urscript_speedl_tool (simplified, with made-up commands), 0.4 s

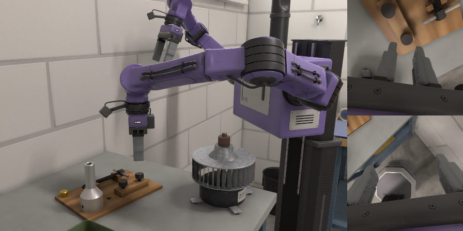R -43 86 1201, -31 94 -15, -44 0 90, 94. L -100 330 859, 0 100 0, -13 0 99, 28. Camera 440, 0 24 97, 100 0 0

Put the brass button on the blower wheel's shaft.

right: speedl(in_tool([0.000, 0.000, 0.000, 0.00, 0.00, 0.00]), a=5)
right: rq_move(0)
left: speedl(in_tool([0.000, 0.000, 0.016, 0.00, 0.00, 0.00]), a=5)
left: rq_move(142)
